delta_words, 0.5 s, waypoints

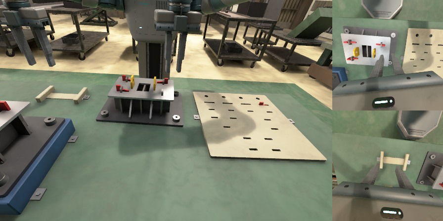R -433 225 561, 0 100 0, 100 0 -4, 60. L 36 205 521, 0 100 -1, 98 0 19, 28. Camera 358, 4 60 80, 100 -6 0

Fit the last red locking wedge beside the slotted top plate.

R right 0 tipaway 0 L right 184 down 51 away 17 tipaway 1 ccw 39
